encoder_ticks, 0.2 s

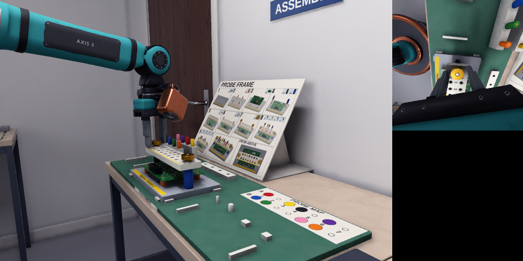R joints -8 -12 112 0 80 83, 524 65 103, 0 0 -100, 97 25 0, 42. Camera 178 -729 265, 51 84 -16, 85 -52 -3
1957,1909,3327,2048,2956,2995,42

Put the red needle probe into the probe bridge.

1957,1910,3307,2048,2975,2995,42
